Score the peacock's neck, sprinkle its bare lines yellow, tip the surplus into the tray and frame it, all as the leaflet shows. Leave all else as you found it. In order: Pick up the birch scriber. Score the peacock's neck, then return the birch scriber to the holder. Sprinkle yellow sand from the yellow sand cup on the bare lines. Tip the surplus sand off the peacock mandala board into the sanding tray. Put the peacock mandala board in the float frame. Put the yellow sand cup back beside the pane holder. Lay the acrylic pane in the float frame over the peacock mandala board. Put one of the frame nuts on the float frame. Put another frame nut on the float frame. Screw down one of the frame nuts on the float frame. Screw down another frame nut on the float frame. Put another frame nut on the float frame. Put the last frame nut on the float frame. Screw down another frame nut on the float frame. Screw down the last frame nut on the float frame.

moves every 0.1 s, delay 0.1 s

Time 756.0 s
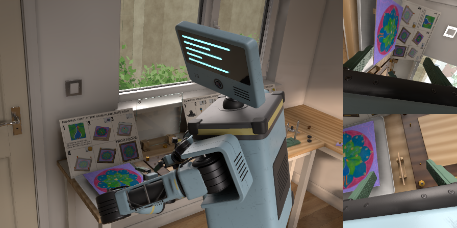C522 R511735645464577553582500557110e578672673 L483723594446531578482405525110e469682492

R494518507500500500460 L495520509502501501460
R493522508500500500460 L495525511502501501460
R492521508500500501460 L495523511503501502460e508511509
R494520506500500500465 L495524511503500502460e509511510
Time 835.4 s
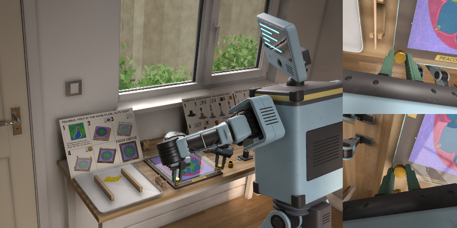C522 R585752683500600500421500561025e661706688 L527752644500600500595500531024e513672572

R501500501500531500500 L499500500500530500500
R501500501500512500500 L499500500500511500500
hold
hold
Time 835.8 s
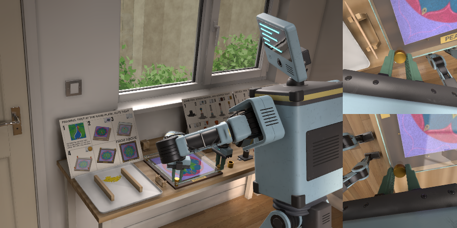C522 R585752683500600500441500581024e661708685 L527752644500600500600500505024e512671572

R501500501500476500510 L499500500500477500510
R501500501500453500500e501488521 L499500500500454500500
R500499500500444500500 L500500501500444500500
R499499500500444500500 L500500501500443500500
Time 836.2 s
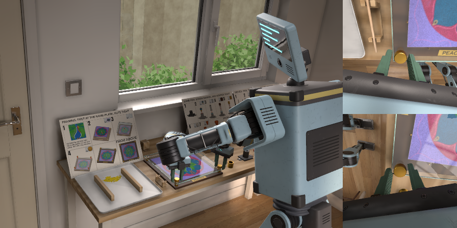C522 R585752683500600500408500539034e661704691 L527752644500600500583500555034e513673571

R499500499500444500500 L500500500500444500500
R500500500500444500500e498484519 L500500499500444500500e502503498
R500500500500444500500 L501500500500444500500
R500500500500444500500 L500500501500444500500
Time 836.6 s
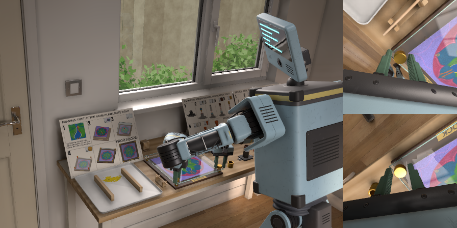C522 R585752683500600500410500457034e660698699 L527752644500600501515499599034e514675570

R500500499500444499500 L500501500500444500500
R500499500500443499500e495483514 L500500500499444501500
R499500500500444500500 L501500500499444500500
R500500500500445500500 L500500500500444500500
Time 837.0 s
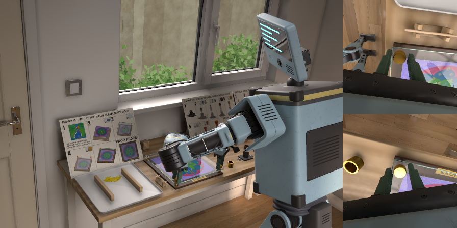C522 R585752683500600500471500404034e659691704 L527752644500600500437500578034e516678570

R500500500500444500500 L500500500500444501500
R500499500500444500500e495483511 L500500500500444501500
R500500500500444499500 L500500500500444500500
R500500500500443499500 L500500500500444500500
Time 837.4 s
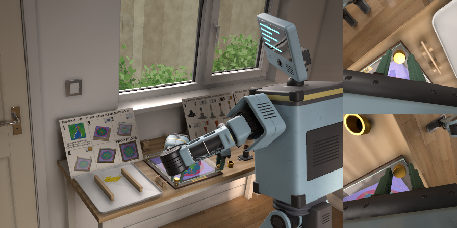C522 R585752683500600500551500414034e656684709 L527752644500600500400500505034e518682568

R500500499500444500500 L500500500500444500500e504507499
R500500500500444500500 L500500500500443500500
R500500500500443500500 L499500500500443500500
R500500500500444500500 L500501500500444500500
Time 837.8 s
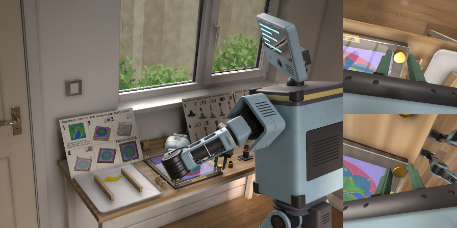C522 R585752683500600500598500480034e654679711 L527752644500600500429501429034e520685567

R500500499500444500500e494485504 L500500500500444500500
R500500500500444500500 L500500499499444500500
R500499500500443500500 L500500500500444501500
R501500500500444499500 L501501500500444501500
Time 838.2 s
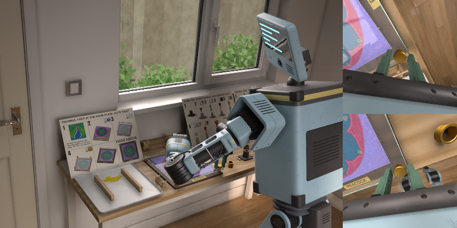C522 R585753683500600500581500559034e652674712 L526752644500600500504500400034e524690567

R499499500501444500500 L501500500500444500500e509512499
R500500500500444500500 L500500500500444500500
R500500500500444500500 L500500500500445500500
R500500500500447500500e495488501 L501500500500448500500
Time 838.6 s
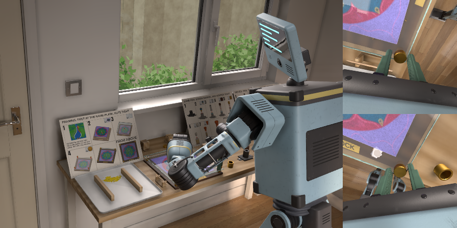C522 R585752683500600500511500599034e650670713 L527752644500600501577500436034e529696566

R500500500500467500500 L500500500499467500500
R500500500500488500500 L500500500
L500501500500498501500
hold
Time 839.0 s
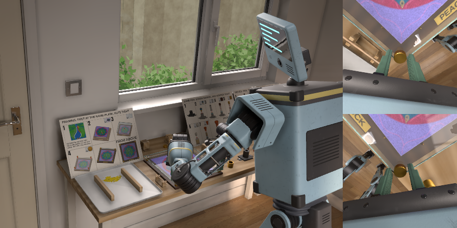C522 R585753683500600500481500598034e649667713 L527752644500600500592500462034e532699567

hold
R500500500500523500465 L500500500500523500465
R500500500500546500500 L500500500500546499500
R500500500499556500500 L499499500500556500500
